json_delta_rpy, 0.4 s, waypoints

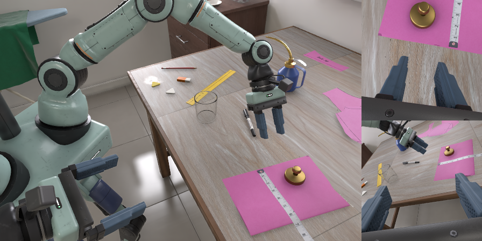R 309 -54 230, 41 87 -28, 83 -48 -27, 94. L 501 344 75, 37 -38 -85, -75 -66 -3, 40. Camera 548 -238 593, -39 66 -64, 89 44 -9

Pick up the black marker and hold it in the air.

{"right": {"position": {"x": -0.1, "y": 0.1, "z": 0.0}}, "left": {"position": {"x": -64.3, "y": 59.6, "z": 2.7}, "rotation": {"roll": 4.2, "pitch": 4.9, "yaw": -12.7}}}
